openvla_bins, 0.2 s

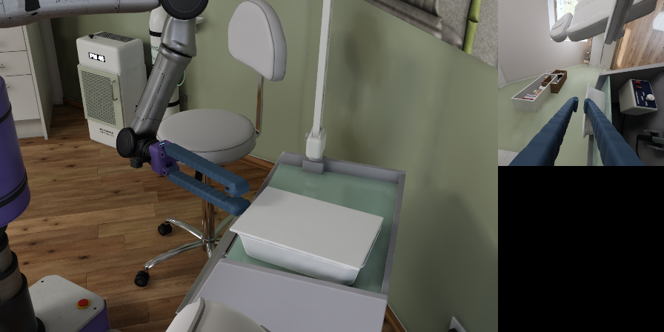R -27 69 1205, 70 32 -64, 2 88 47, 20. Camera 1561, 1 -87 -50

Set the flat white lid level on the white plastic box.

115 116 136 128 127 127 70
